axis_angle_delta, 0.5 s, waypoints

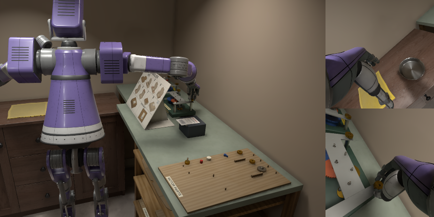R 292 -686 108, 1 -1 -100, 71 -70 1, 19, tips 15 32 124, 24 65 125, 6 65 125, -10 40 62. L 496 175 245, 0 0 -100, -100 0 0, 96, tips 15 12 123, 21 -106 124, 4 -106 125, -13 -107 122. Base. Camera -1251 -187 725, 90 -18 -39, -18 -98 4

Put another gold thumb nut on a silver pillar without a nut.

right position: 0.2 0.0 0.1; rotation: 0.03 0.01 -1.00 31.6; gripper: 0.4; thumb: 0.0 0.6 -0.1; index: -0.1 -0.4 0.0; middle: 0.0 -0.3 -0.1; ring: 0.0 0.1 -0.5
left position: 0.0 0.0 0.0
